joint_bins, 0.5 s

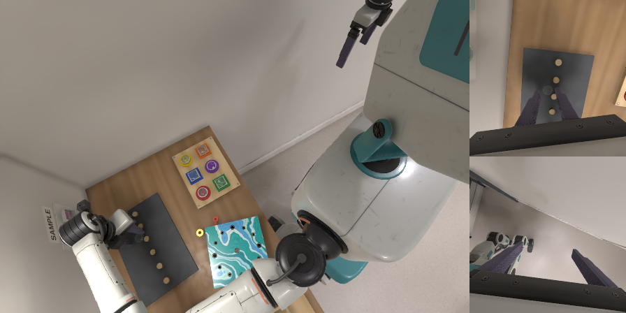R joints 15 107 7 119 -64 100 -150, 308 -404 224, 0 0 -100, 0 -100 0, 128. L joints 85 78 -86 84 -91 89 -171, 433 527 53, 0 -1 -100, 5 -100 1, 40. Torso joints 319. Base. Camera 122 301 835, 32 -24 -92, -71 -70 -6

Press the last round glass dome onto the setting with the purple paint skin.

127 128 128 128 128 128 128 255 118 127 125 126 127 115 128 80 128 128 128 128
